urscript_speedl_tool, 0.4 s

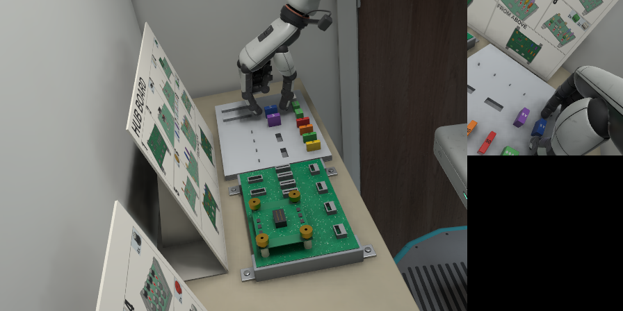R -4 530 949, 0 100 -1, -100 0 -10, 21, tips 21 36 177, 22 96 179, 9 62 106, -14 57 94, -30 56 85. Camera 561, -10 57 82, 99 17 0

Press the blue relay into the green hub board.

speedl(in_tool([0.001, 0.001, 0.009, 0.00, -0.01, 0.00]), a=5)
rq_move(215)
set_thumb([0.000, 0.000, 0.000])
set_index([0.000, 0.000, 0.000])
set_middle([0.000, 0.000, 0.000])
set_ring([0.000, 0.000, 0.000])
set_little([0.000, 0.000, 0.000])
